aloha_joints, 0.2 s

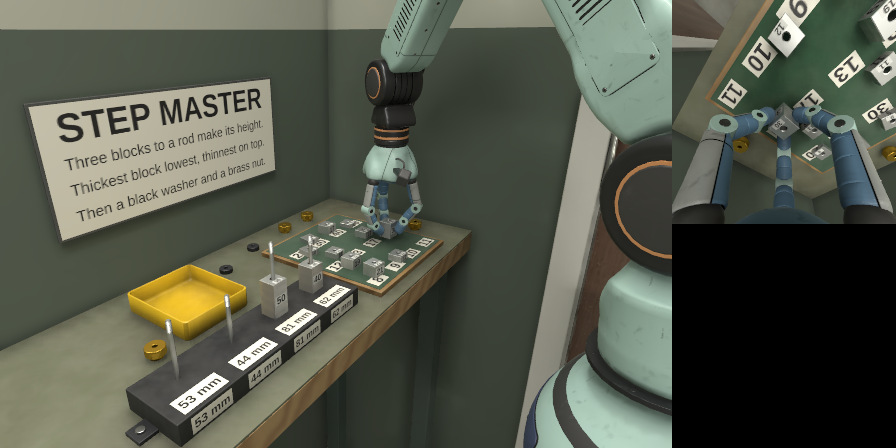R joints 28 24 111 6 39 -45, 391 -213 28, 0 0 -100, 98 22 0, 24, tips 0 -20 147, 17 10 147, -17 10 147. Torso joints 271. Base. Camera 12 482 354, 54 -75 -38, -82 -58 -1
[0.484, 0.417, 1.930, 0.110, 0.676, -0.790, 0.17, 0.000, -0.020, 0.147, 0.017, 0.010, 0.147, -0.017, 0.010, 0.147, 0.271, 0.000, 0.000, 0.000]

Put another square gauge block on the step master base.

[0.486, 0.371, 1.920, 0.103, 0.732, -0.782, 0.06, 0.000, -0.010, 0.142, 0.006, 0.003, 0.141, -0.005, 0.003, 0.141, 0.271, 0.000, 0.000, 0.000]
